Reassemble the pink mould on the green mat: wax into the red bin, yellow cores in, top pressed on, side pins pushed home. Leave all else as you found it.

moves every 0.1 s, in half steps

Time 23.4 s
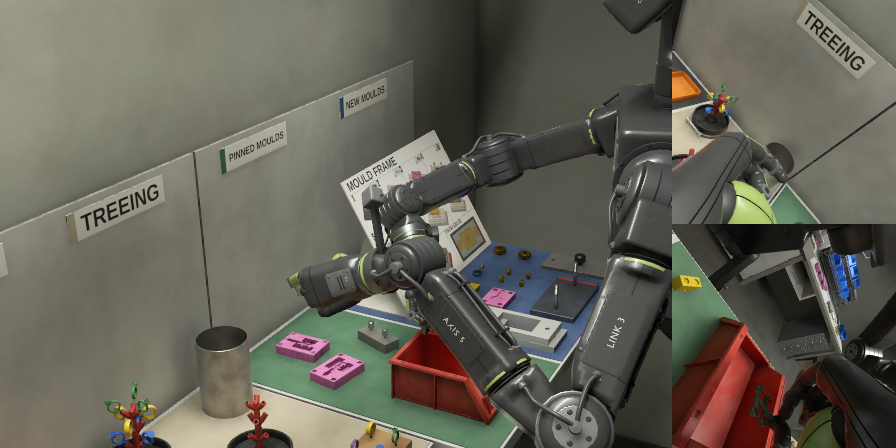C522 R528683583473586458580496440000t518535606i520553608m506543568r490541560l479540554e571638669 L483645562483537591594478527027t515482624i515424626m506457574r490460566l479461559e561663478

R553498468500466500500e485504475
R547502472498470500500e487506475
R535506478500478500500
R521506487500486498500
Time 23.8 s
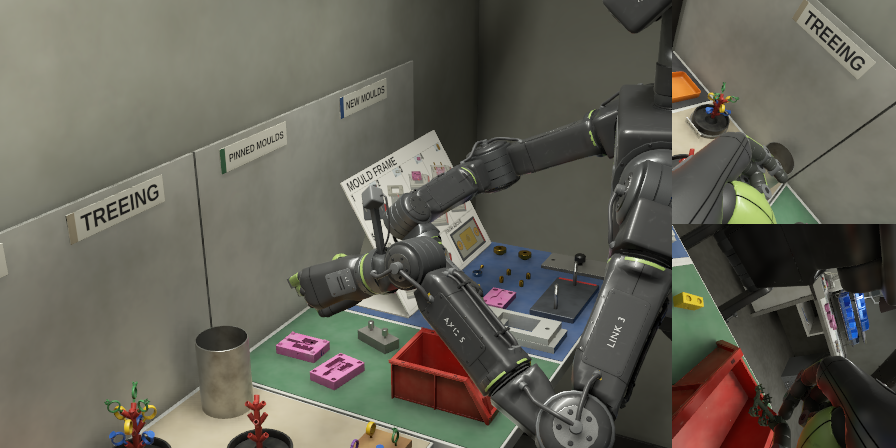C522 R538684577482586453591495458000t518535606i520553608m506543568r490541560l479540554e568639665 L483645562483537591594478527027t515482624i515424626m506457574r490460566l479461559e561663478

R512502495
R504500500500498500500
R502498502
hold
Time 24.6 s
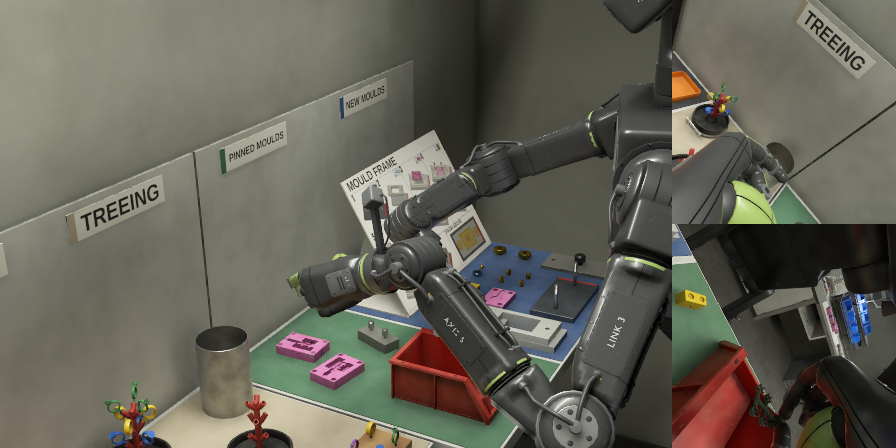C522 R538687575483586453591495459000t518535606i520553608m506543568r490541560l479540554e568641663 L483645562483537591594478527027t515482624i515424626m506457574r490460566l479461559e561663478

R494546496500510500500
R496558498
R500562500
R502558500e507522488
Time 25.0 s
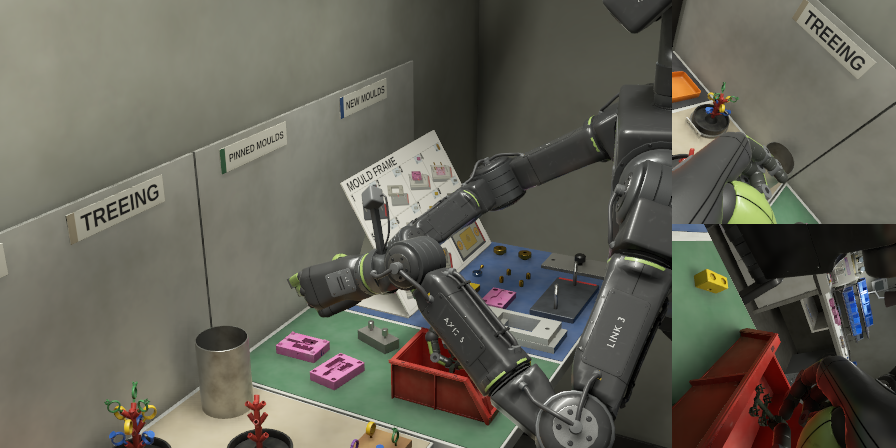C522 R537700575482587453589495455000t518535606i520553608m506543568r490541560l479540554e570647661 L483646562483537591594478527027t515482624i515424626m506457574r490460566l479461559e561663478

R502550502500502502500e504516490
R502536502
R504526502
R502514500
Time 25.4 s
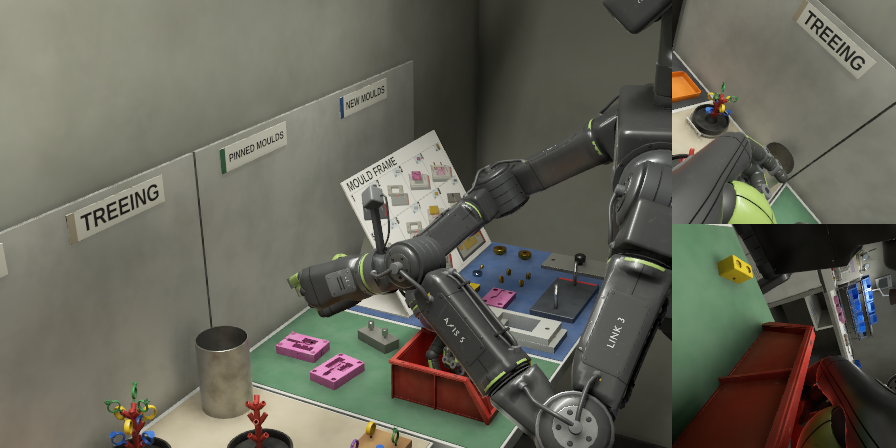C522 R537707575481586453589495455000t518535606i520553608m506543568r490541560l479540554e571650659 L483645562483537591594478527027t515482624i515424626m506457574r490460566l479461559e561663478

R502508500
hold
hold
hold
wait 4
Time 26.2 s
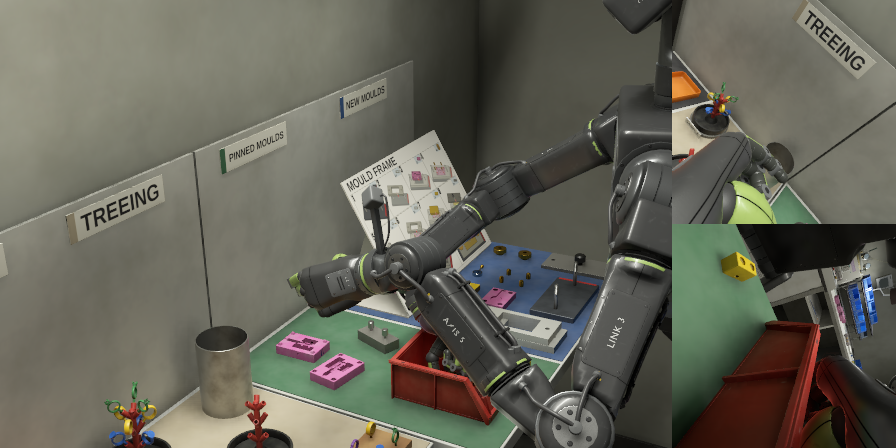C522 R537708575481586453589495455000t518535606i520553608m506543568r490541560l479540554e571650659 L483645562483537591594478527027t515482624i515424626m506457574r490460566l479461559e561663478

R500498500t501501499i500499499
Rt501500500i500499500
Rt500498500i500502500
Rt500495500i500504500
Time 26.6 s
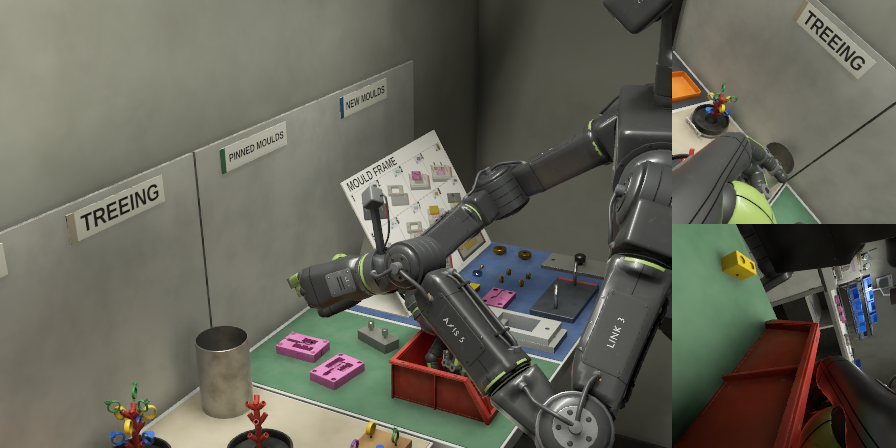C522 R536708575481586453589495455001t518533607i520554609m506543568r490541560l479540554e571650658 L483646562483537591594478527027t515482624i515424626m506457574r490460566l479461559e561663478

Rt499490500i499514499m500500502r500500502l500500501
Rt499491500i498513499m500500504r500499503l500499502
Rt499497500i498509500m500500505r500498503l500499504
Ri499502500m500500504r500499503
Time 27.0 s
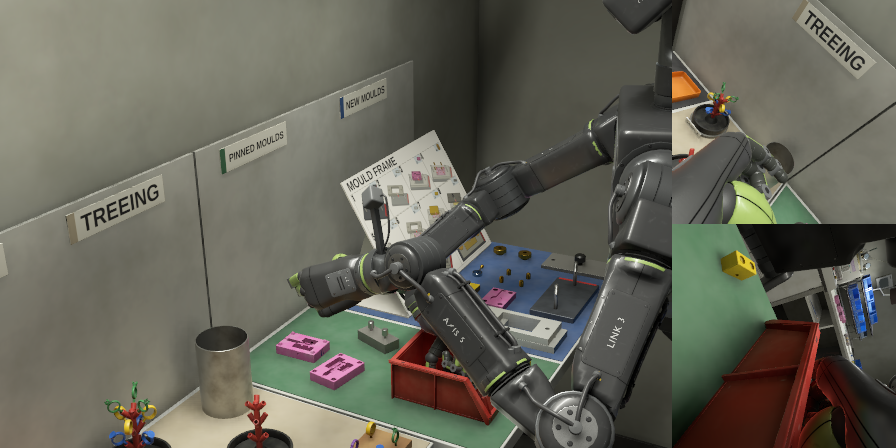C522 R536708575481586453589495455015t517525607i518567608m506543572r490540563l479539557e571650658 L483645562483537591594478527027t515482624i515424626m506457574r490460566l479461559e561663478

R502496502t500503500m500500503 L504496502
R502492502r500500502l500500502 L506492504498504500500
R502484502r500500502 L508486506494508502500
R504470502 L514482507488516503500
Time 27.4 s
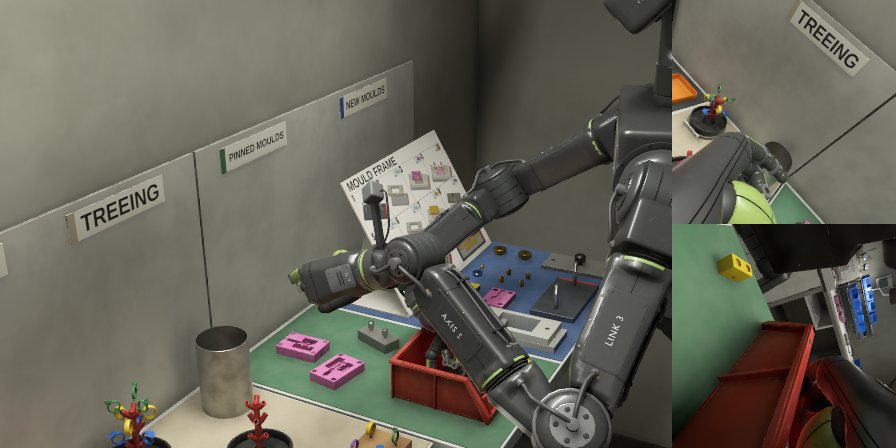C522 R536706575481586454589495454013t517527607i518567608m506543574r490540565l478539560e571650659 L484644563486540591595480523027t515482624i515424626m506457574r490460566l479461559e560662478

R502454502 L520482509484522505500
R500438502 L524486511480528507500
R498426506498502498500e489468519 L527494515480532507500
R491422512498510494500e491464522 L529500515480532507500
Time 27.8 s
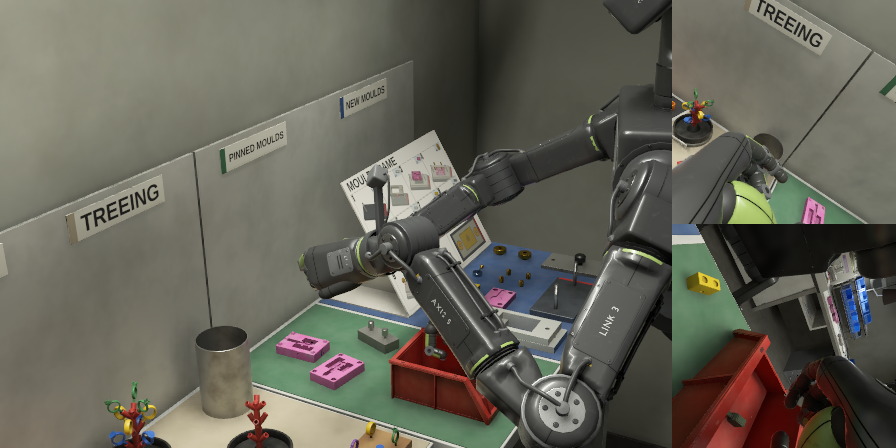C522 R536695575481586453589495454013t517528606i518567608m506543574r490540566l478539560e569645662 L489643564501550586599485508027t515482624i515424626m506457574r490460566l479461559e555655474

R483424521498518492500 L527502515480532509500
R475428529495526488500 L527502515480534509500
R470432535493530486500 L527504515482534509500
R466434538493532486500 L527504515484534511500
